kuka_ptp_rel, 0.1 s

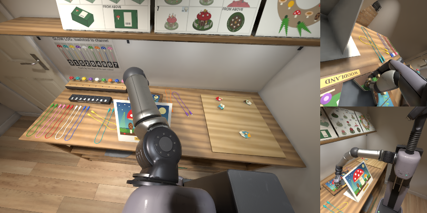R joints 113 62 -37 63 66 -64 -133, 303 -570 39, 2 5 -100, 93 37 4, 2, tips 13 28 105, 14 48 106, 5 38 54, -8 36 48. Torso joints 837. Base. Head -85 52. Camera 56 -78 682, 5 -61 -79, -100 -9 0

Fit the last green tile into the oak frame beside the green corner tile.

PTP_REL {A1 -0.25, A2 0.01, A3 0.36, A4 -0.09, A5 -0.05, A6 0.14, A7 0.07}
GRIP(0.0)
SET_index({index_x -0.6, index_y 1.5, index_z 0.7})
